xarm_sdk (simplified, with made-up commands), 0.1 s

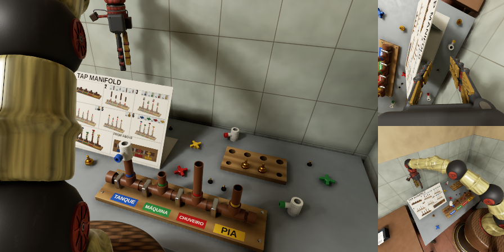R 810 46 302, -1 0 -100, 100 6 -1, 52. Base. Camera -118 -166 638, 82 -4 -57, -4 -100 2
arm.set_servo_cartesian([809.8, 46.1, 302.1, -179.3, 0.1, 93.5])
arm.set_gripper_position(337)
base.move(0.0, 0.0, 0.0)

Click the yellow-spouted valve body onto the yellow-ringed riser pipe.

arm.set_servo_cartesian([826.5, 49.4, 260.4, -179.7, -0.2, 89.0])
base.move(0.0, -0.2, 0.0)
